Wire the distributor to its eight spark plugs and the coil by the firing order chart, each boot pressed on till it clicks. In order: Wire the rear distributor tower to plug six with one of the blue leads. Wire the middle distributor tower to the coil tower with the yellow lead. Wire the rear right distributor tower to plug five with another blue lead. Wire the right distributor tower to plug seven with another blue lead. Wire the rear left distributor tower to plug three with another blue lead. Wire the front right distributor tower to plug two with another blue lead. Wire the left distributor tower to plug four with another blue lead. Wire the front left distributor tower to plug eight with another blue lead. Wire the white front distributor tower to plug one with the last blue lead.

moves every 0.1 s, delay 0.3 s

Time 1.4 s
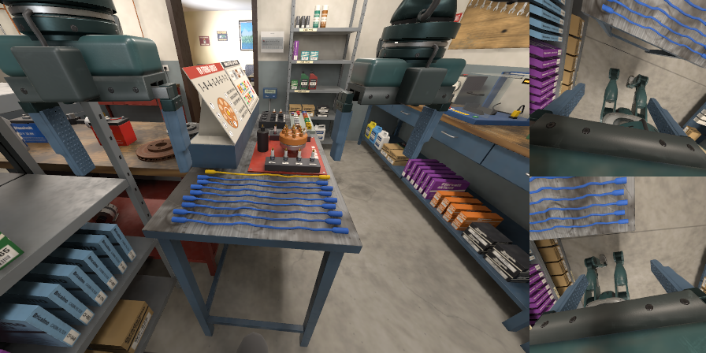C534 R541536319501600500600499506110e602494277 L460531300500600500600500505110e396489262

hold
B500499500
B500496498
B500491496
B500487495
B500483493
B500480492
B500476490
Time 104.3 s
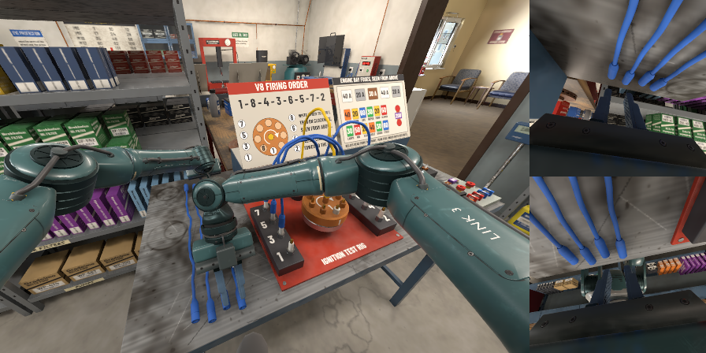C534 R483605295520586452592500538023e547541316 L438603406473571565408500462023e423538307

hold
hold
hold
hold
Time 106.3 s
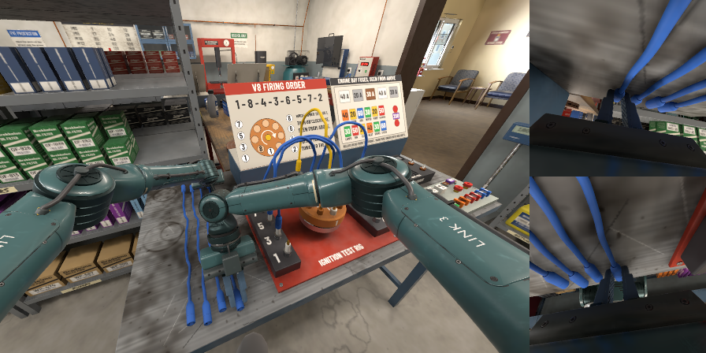C534 R485615298521586453592499540014e546547316 L440614407473570566407500463015e425547307

R500479500500500501500 L501481500499499499500
R508468501503499502500 L501474494497495499500
R516462501505498502500e521471501 L503475486495491498500
R522463503507498503500e528468499 L503480482493487496500
R524468504508498504500e532473497 L503487480492485495500
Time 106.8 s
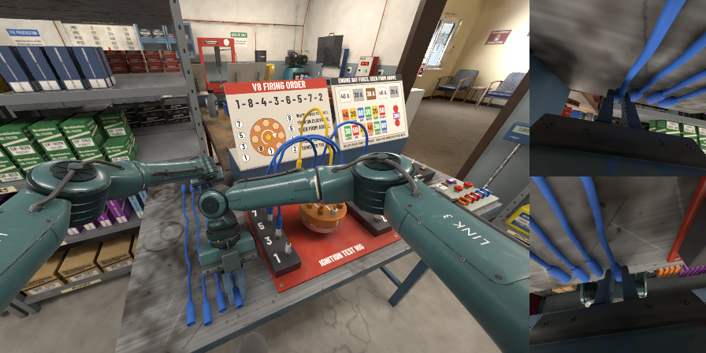C534 R485611298520586453592500539014e547545315 L440610407474571565407500462014e424544307

R526471504508498504500e532477495 L505491479491485495500
R526472505509497503500 L506490479491485494500
R526474505509497503500 L506491478492485494500
R526474504508497504500 L506491479493485493500
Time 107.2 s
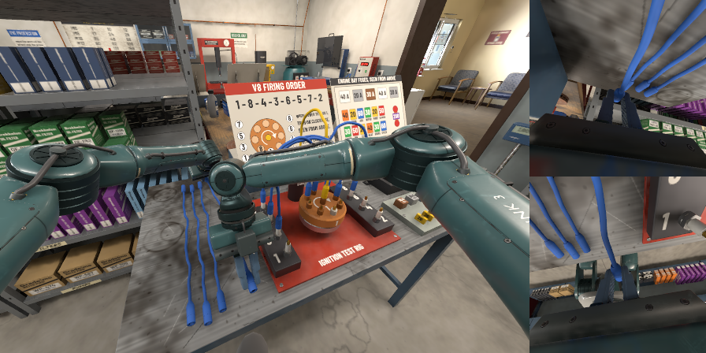C534 R493595299517591463591501542014e559532315 L441601399467578553416501446014e424538307

R527475504508497504500 L507490479493485493500
R527476505508497504500 L507488479493485493500
R527477505508497504500 L509485480493485492500
R528477504508497504500 L509483480493485491500
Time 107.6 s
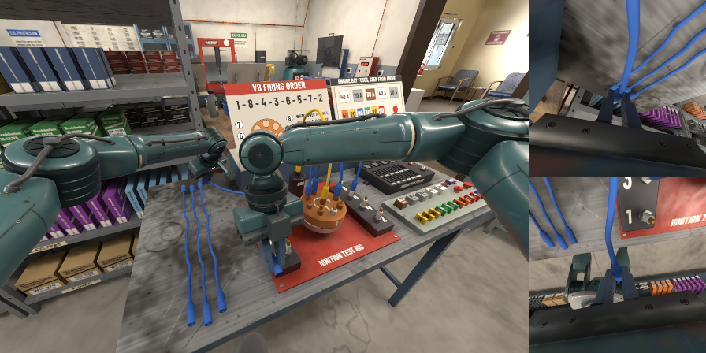C534 R507582302511597478589500547014e578522310 L445597389465588533433501426014e426534307

R528477504508497504500e533490478 L511481480494485490500e497487497
R529477505508497504500 L512478479495485490500
R529477505507497504500 L514474480495486490500
R529478505507497504500 L516473481496486490500
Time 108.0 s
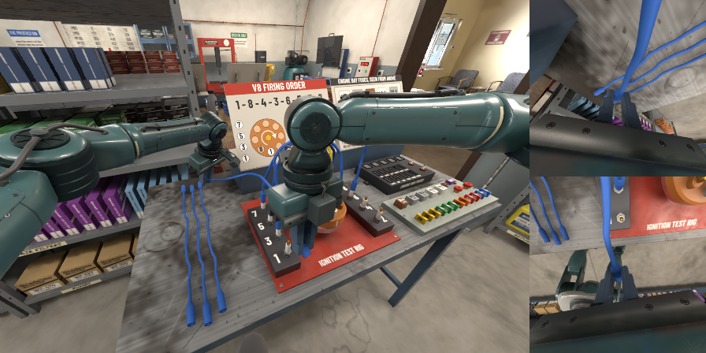C534 R517573304506599489587501550014e590519304 L448591381470594518449500414014e426532306

R530479506507496504500 L518471481497486489500
R531480506507496504500 L520467480497486489500
R531481506507496504500 L523464480497486489500
R531482508507496504500 L525462481498486488500e496483494
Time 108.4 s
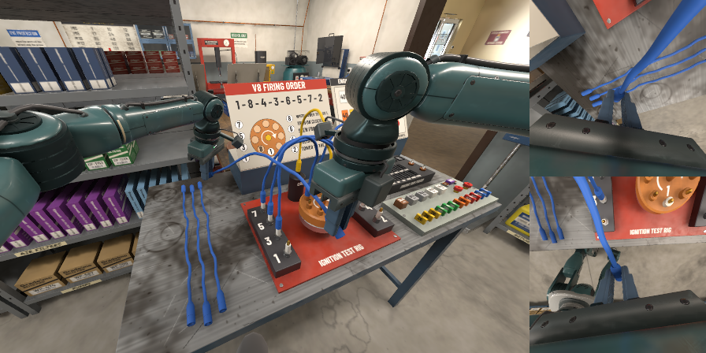C534 R532561307498600502584501555014e609519290 L456578370485599505472501404014e422525304

R532484509507496504500 L527461480498487488500e497482493
R531485510506496504500 L529459480499487489500e498483492
R530487510505496504500 L530461481500488489500e499484493
R530490511505496503500 L532461481500488489500
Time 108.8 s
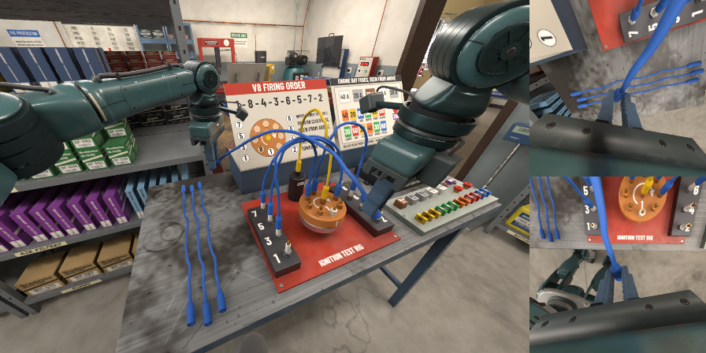C534 R546553310491599512580500560014e620524278 L466562362502600501494501400014e420518301

R529492513505496503500 L534463481501488490500
R528493514505496503500 L535465480501489491500
R528495515504496503500 L537467479501489491500
R527498516504497503500 L539470479502488491500e508483493
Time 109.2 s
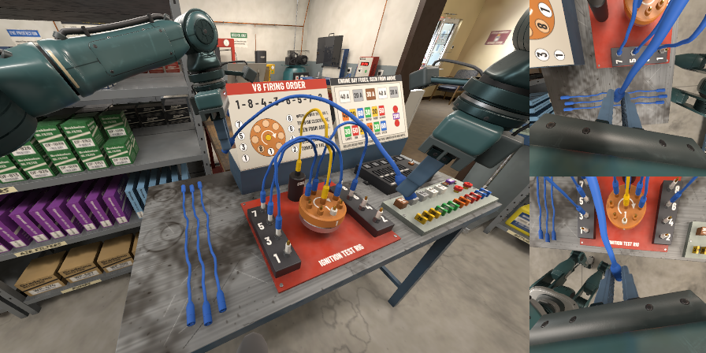C534 R560547315484597519576500565014e627529268 L480544353518598503513500401014e421510298

R527501519505497504500 L541474479503488491500e509482492
R528503520505496504500 L543477478503488491500e512484493
R527507520505495504500 L544483479503488491500e514486494
R526511522506495506500 L547489480503487491500e516486494
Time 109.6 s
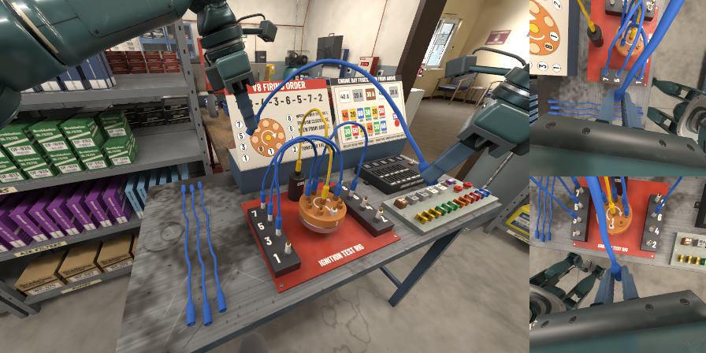C534 R570546321478595523572500569014e629533263 L495531345528596509529500404014e424505296

R524516524508495508500 L548499483504486491500
R521521524509494509500 L547510487506486491500
R516527522510493511500 L542523493506486491500
R511530519510493512500 L536533499506487491500e515497499
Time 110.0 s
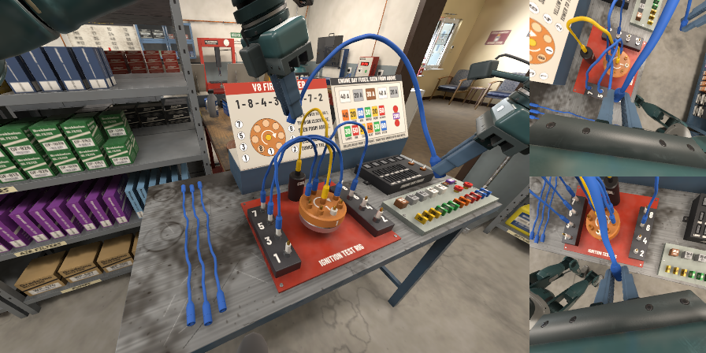C534 R584550332466590529566501575014e632538256 L517523335538590522549500413014e432497293

R507530515510494512500 L528540504506489492500
R503530512510494512500 L522544508506490493500
R499530511509495512500 L518547512505491494500
R496528510508495512500 L516547514505492495500e520508505
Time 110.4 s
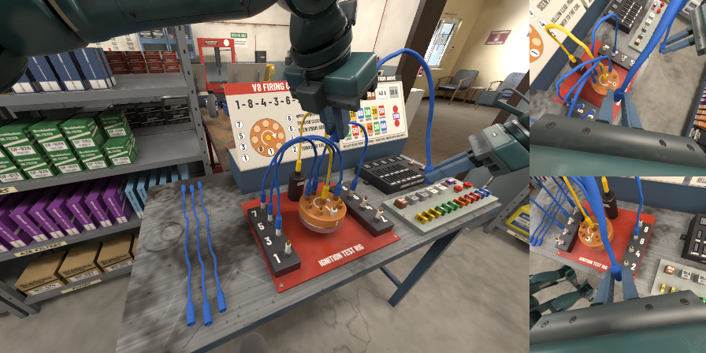C534 R589561340450579535558501581014e633541251 L534533332543583537565500424014e438496293

R493527509507496510500 L515547517504494496500e524511506
R490526509506497508500 L514545519504495497500
R487523510504497507500 L513541520503496498500
R486519509503498505500 L513536519502497499500
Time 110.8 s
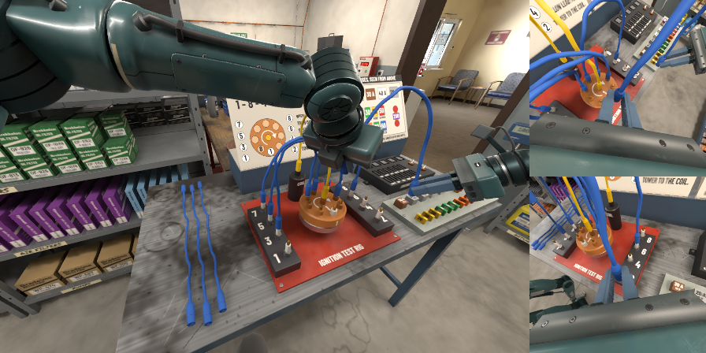C534 R589575346431561539550500587014e633544248 L544556338544574550575500434014e448500295

R487514508502499503500 L512528517502498499500e519518506
R489510506 L510520513
R493505503 L505510507
hold
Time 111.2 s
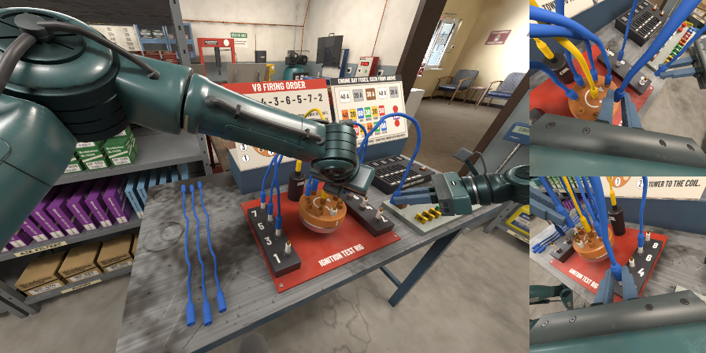C534 R583585349424552540547500588014e633545253 L550573346543571555579500438014e458509299

hold
hold
hold
R500500500
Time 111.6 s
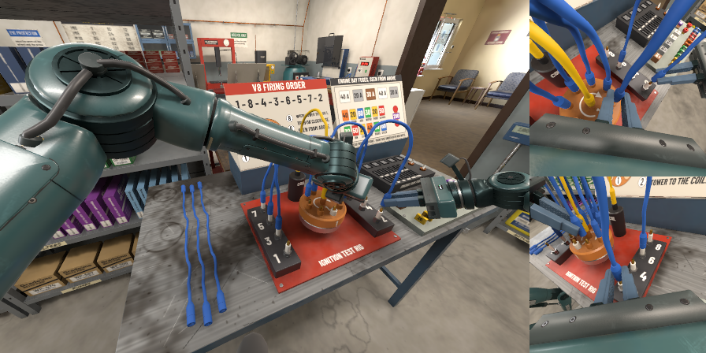C534 R581587351424551540547500588014e632545255 L552577349543571556579500439014e460512300

L499500500
hold
hold
hold
hold
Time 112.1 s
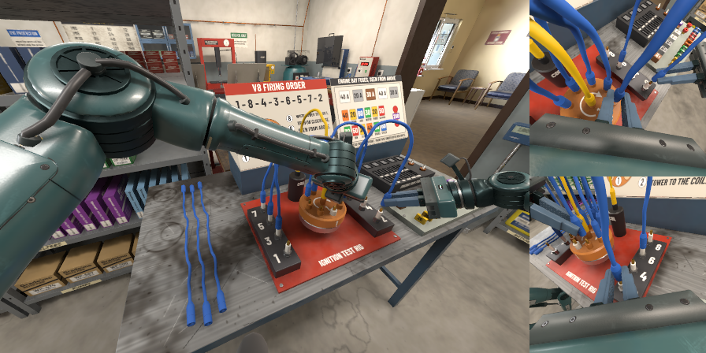C534 R581587351424551540547500588014e632545255 L551577349543571556579500439014e459511300

hold
R500504500500499500500 L500504500
R499508499 L500508501
R499509499 L500509501
R500507500 L500507500
R500508500 L500509499
R500510500 L500511500
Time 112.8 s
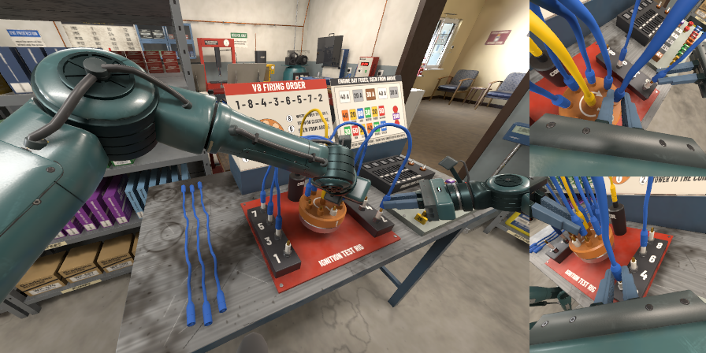C534 R580590350424551539546500589014e632545255 L551580349543570556579500439014e460513300

R500513500 L500514500
R500516501 L500515501499499501500
R500515501 L501514501
R500511500 L501511501
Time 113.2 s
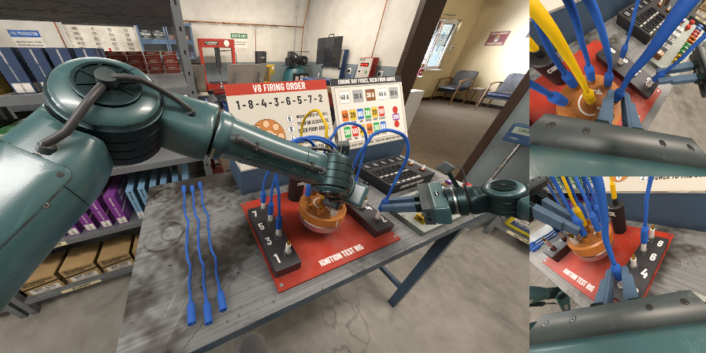C534 R581592351423550540546499589014e632546256 L552582349544570557579500439014e460515302

R500505500498500498500 L501504501e497507503
R500501500 L501499501e495508504
R500500500 Le497504502
L500498501
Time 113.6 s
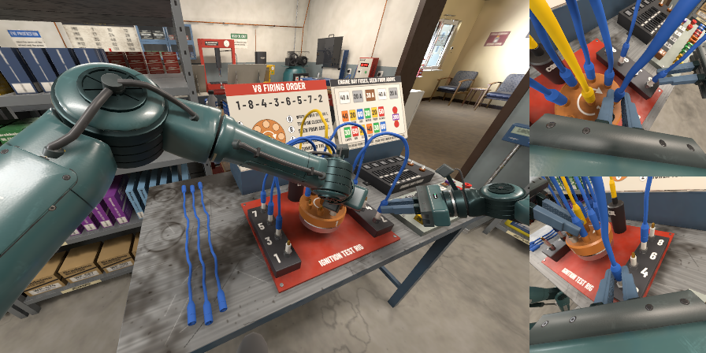C534 R581593351423550540546499589014e632546257 L552583349543570557580500439014e461515302

hold
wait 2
R500500500500500500510 L501498501500500499510
R500500500500500500509 L501498501501500499509
L500499501501500500500
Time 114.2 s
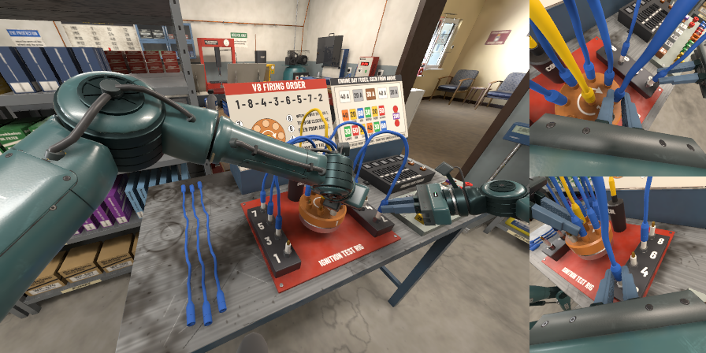C534 R580593350424551539546500589014e632546256 L551583349542571556580500439014e459517302

hold
R505497498 L497496496
R512491494 L492487489
R520485488 L486476482
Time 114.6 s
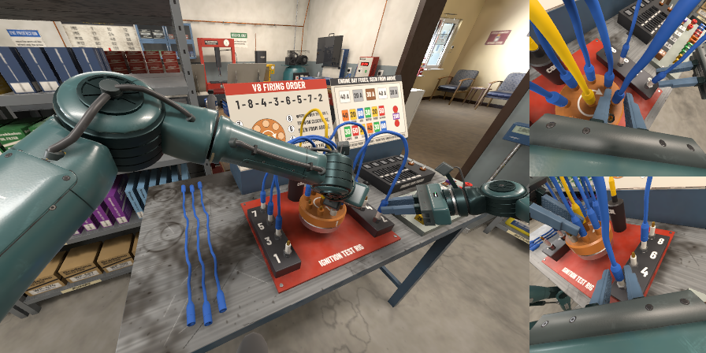C534 R580593350424551539546500589023e632546256 L551583349543571556580500439023e459517302

R527482484 L481469476e478472491
R528481482499500498500 L480470470499502501500e476470488
R521482480497500493500 L482477466497504502500e478477489
R510487479494499489500 L485488466495506503500e481485493
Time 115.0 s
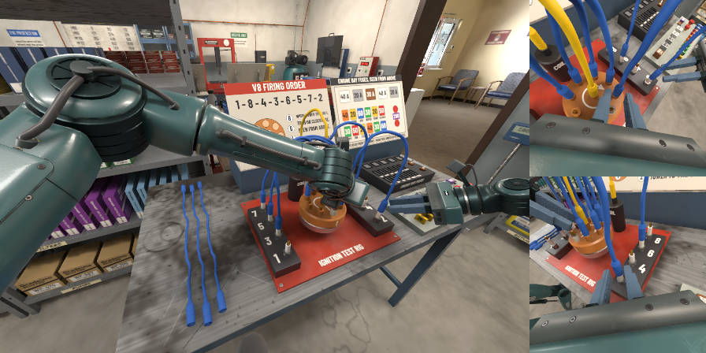C534 R587588347424551539546500589023e633545249 L547575343543571556580500439023e452508300

R498493482492499486500 L489500469494508505500
R489498485491500485500 L492507472494509506500
R485500486491501484500 L492511473493510506500
R482501486491501484500 L491513475493511507500
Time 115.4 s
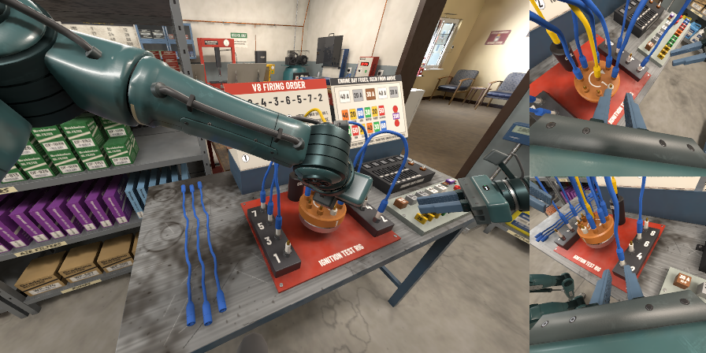C534 R595581338431563536546500589023e634543243 L540567329544575550575500434023e444501297

R479502487490500484500 L489515477494511508500
R477501487491501485500 L485515479494512508500
R473500486491501485500 L480515480494513508500e485507503
R471499486491502485500 L473514483494513509500e482507502
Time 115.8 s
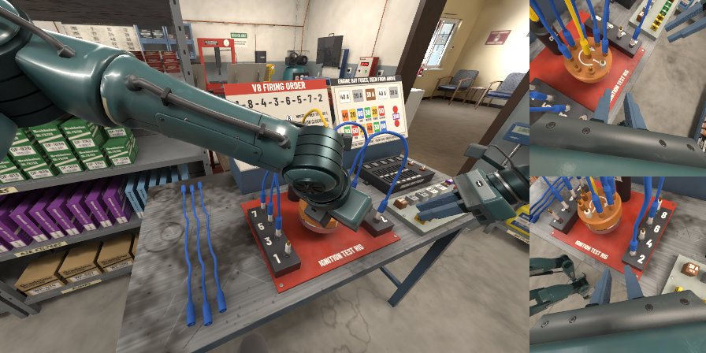C534 R588581332450582527547500588023e634543245 L536572317543583535564500423023e440503298

R470498487491503486500e495494531 L468513487494514510500e478509502
R470497487492503488500 L463511492495515510500
R469495488493503490500 L458510496496515511500
R468496488494503491500 L455509501497514511500
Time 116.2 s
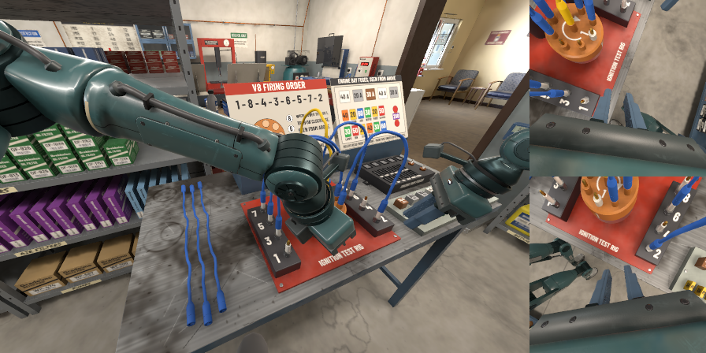C534 R576581326471594516549500587023e632542256 L525578309537591519547500412023e432507299

R468496488494504492500 L452509506497515511500e470509496
R469495488494505494500 L451508510497515511500e472507494
R469495488495505494500 L449507514498515511500e473508493
R470496489495505494500 L450507518499515511500e476509493
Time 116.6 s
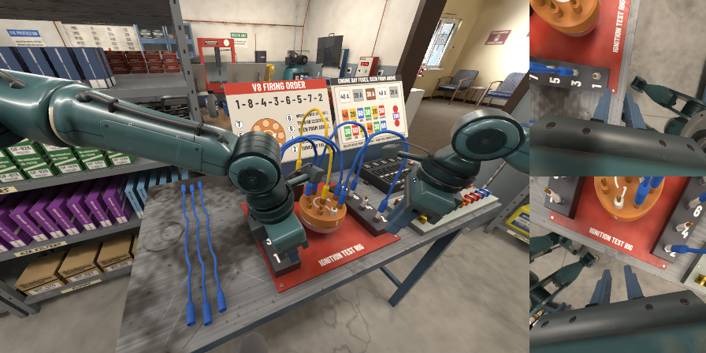C534 R563579320488599508553499585023e627537271 L506582308525597507526500403023e418511298

R469497489495505495500 L452508523500515511500e481507493
R470498489495506495500 L455509526501515511500e487505495
R472499488494506494500 L458509528502515512500
R472501487494506494500 L460510530502515512500
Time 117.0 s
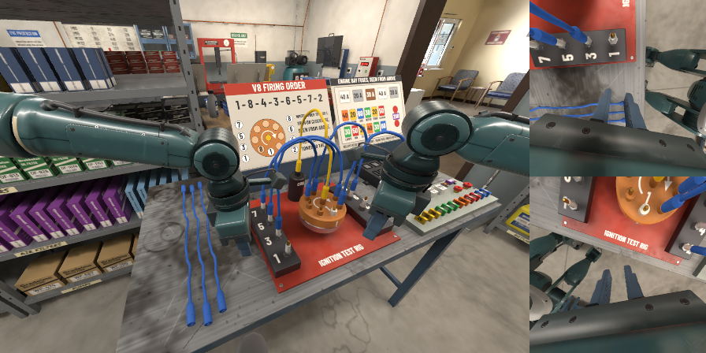C534 R549577315499600502560500580023e617532285 L484586314509600500502499400023e407515295

R472503487493506494500 L464511532502514511500
R472504488492506493500 L468511534503514511500
R472505488493506493500 L470510536504515511500e504502503
R470506487493506494500 L472510538505516510500e506502504
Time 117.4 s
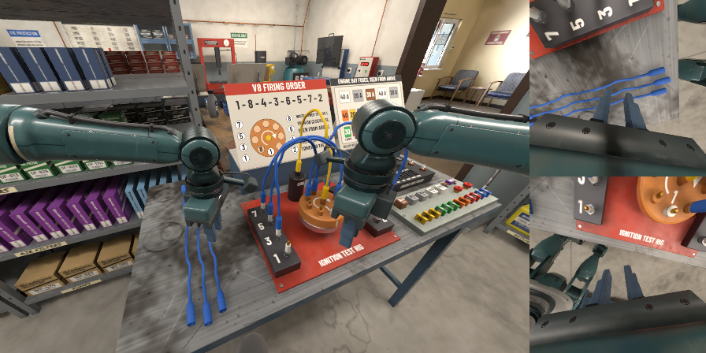C534 R536577309508599493567500574023e604528298 L465590327492600501479499402023e404518294

R469507487492506494500 L474509538505515510500e505504504
R467508488492506494500 L475508539506515510500e505506505
R466509489493507495500 L476507540507515509500e504505504
R464510488493507495500 L476505540507515509500e504505504
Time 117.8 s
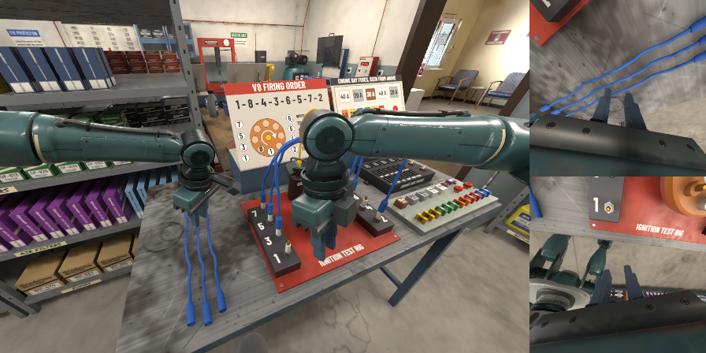C534 R523579303517597481574500567023e587527308 L452594343478597510458499409023e405520296

R462510489494506496500 L477503540507515509500e503505503
R460511489494506497500 L477501541508515508500e501505502
R458511490495507497500 L477500540509515508500e499505501
R456512491496507498500 L476498540509515507500e497505500
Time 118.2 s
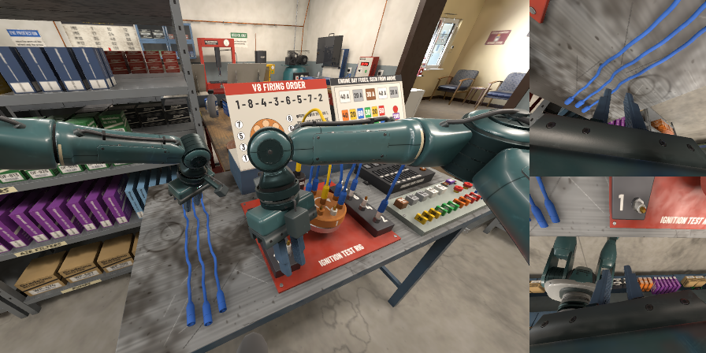C534 R507583298524592469580500559023e568529314 L441597360468592524438499421023e407523298

R454512491496507499500 L475497540509515506500e495506499
R452514491497507499500 L475497541510516506500e492513499
R451517492497507499500 L475498540510516506500e490518499
R455521494498506499500 L477501535509513505500
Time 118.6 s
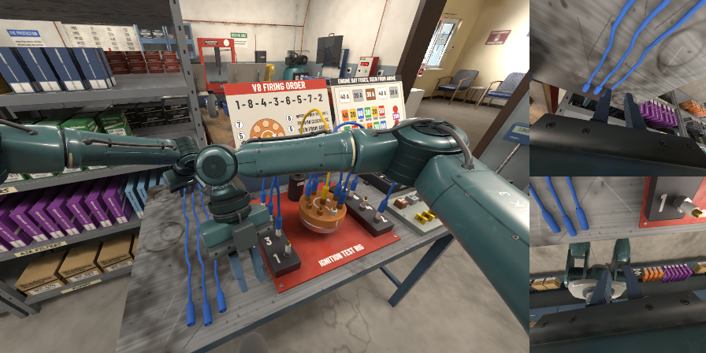C534 R491588294524589461585500552023e553532315 L431597376465585540424499435023e407525298

R460524495499505500500 L481506531508511503500
R470525496499504500500 L487512523507509502500
R483524498 L493516514505506501500
R493517500500501501500 L497513507
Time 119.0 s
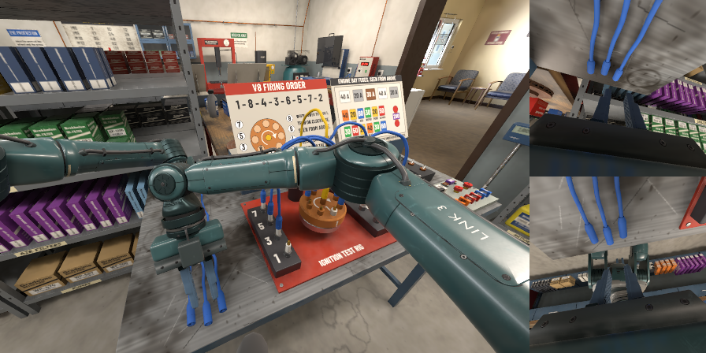C534 R470595289522586454590499543023e533539312 L420597393469576558412499453023e404531298

R498508500 L500506502
hold
hold
hold
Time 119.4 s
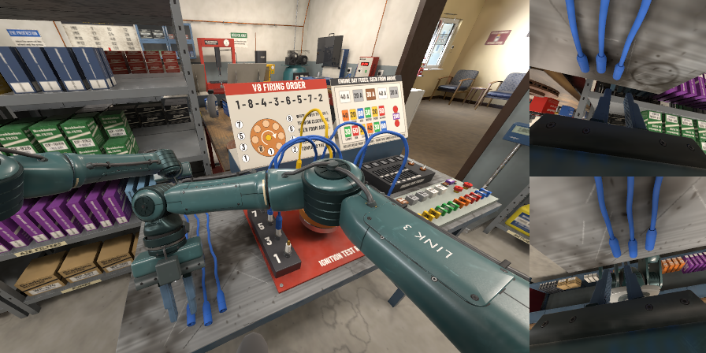C534 R461605288521585452592500539023e524546309 L415603400473571565408500462023e404537298

R500510507 L502512501500501500500
R499520511501500500500e495508498 L504523502
R499521508e495509497 L503524502500501500500e508512504
R499517503e497509498 L501517501
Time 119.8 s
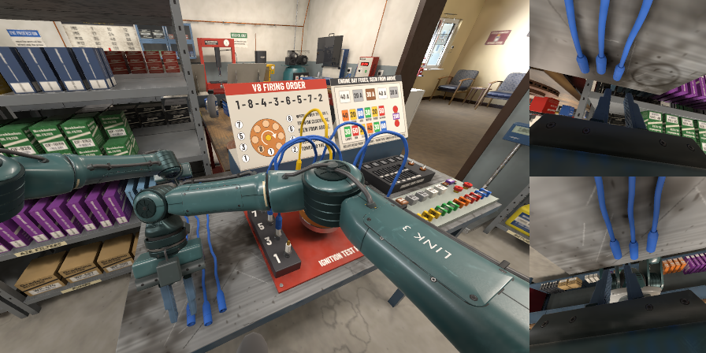C534 R461605288520586452592500539023e524546309 L415603400473571565408500462023e404537299

R500512499e498506499 L500510500
R500509500e499503499 L500509499
L500504501
L500502500
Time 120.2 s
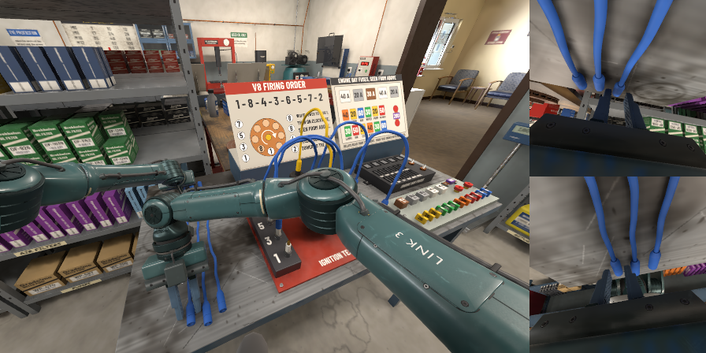C534 R460614291520586453592500540023e523550308 L416613400474571566407500463023e406542300

hold
R500502501500500500477 L500502500500500500477
hold
hold
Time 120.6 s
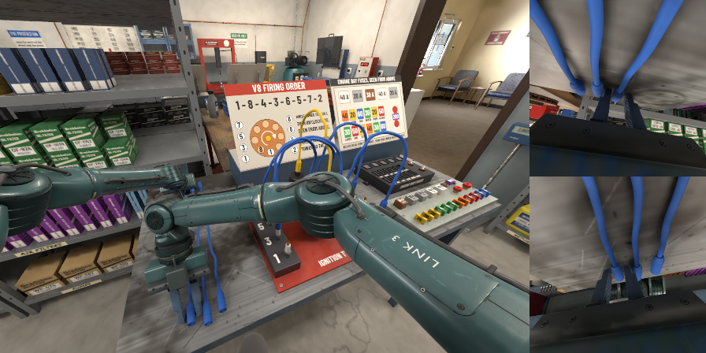C534 R460616291520586453592500539023e522551308 L416614400474570566407500463023e406543301

hold
hold
hold
R498491499 L499492500
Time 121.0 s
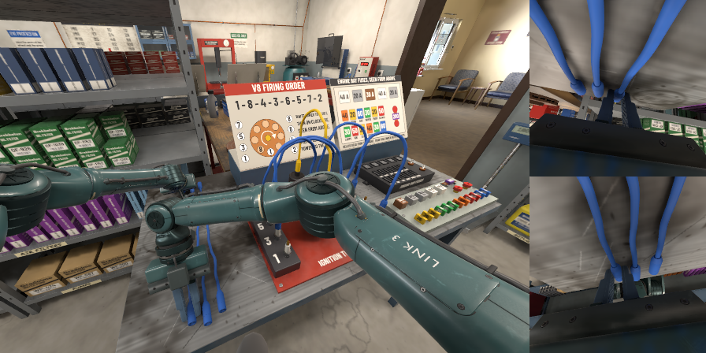C534 R461615291521586453592499539014e522551308 L416614400473570566407500463014e406543301

R500479500 L499481500499499499500
R508467503501499501500 L501476496499497499500
R517460505502497501500 L504480491498494499500
R525457509504497502500e527470510 L505487488497490499500
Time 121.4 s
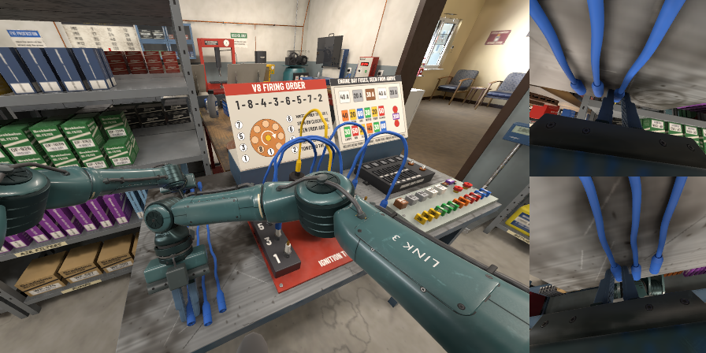C534 R460613291520586453592500540014e523548308 L416612400474571566407500463014e406541300

R529458511505496502500e532468508 L506493484496488498500
R533458511505496502500e534470506 L509497481495488498500
R535459511505496502500e537473504 L509499479495487497500
R536461511505495503500e538474501 L510501477495486496500
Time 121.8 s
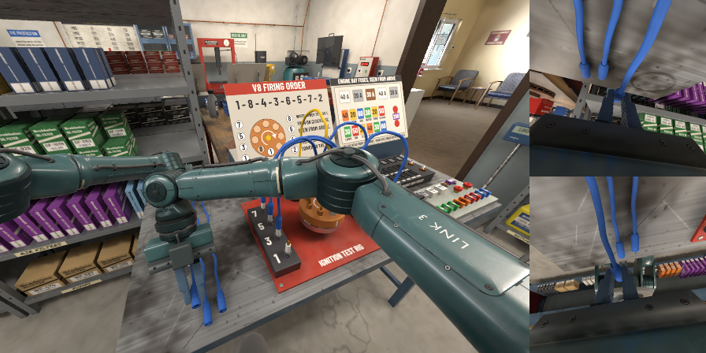C534 R467597294520588457591500542014e531539312 L417604397469573561411500454014e405537299

R537463511505495503500 L512502475494486496500
R538464510506495503500 L513502472494485495500
R540466509507495503500 L515501469494484494500
R541467508507496503500 L516500465494484494500
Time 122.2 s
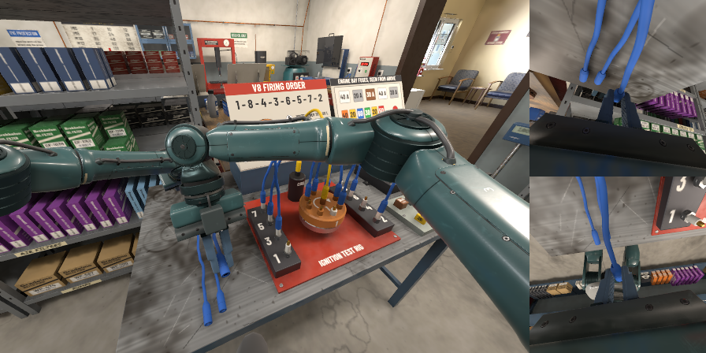C534 R482580299518592466588500548014e548527314 L421604387462578549422500438014e407534300

R540470506506496503500e543478485 L519499463494484493500e499493498
R539475504506496504500e543476480 L521499462495484492500e498492498
R539477503507496504500e543484480 L522499460495484491500e496494497
R539481502507497504500e541495481 L523497458495484491500
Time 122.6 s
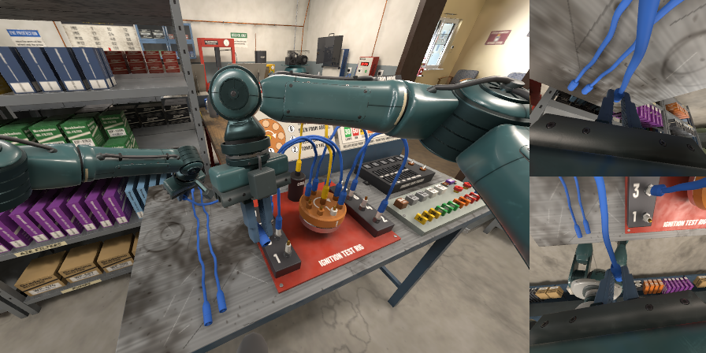C534 R502562304514596478584500554014e571515309 L429604371459586530441500419014e407531299

R538485501506497504500e540501481 L525497458495484490500
R537488501506497504500e539504480 L526497458495484489500
R537491501506497504500e537507478 L527495458496484489500
R536495502506497504500e536510477 L528494458497484489500
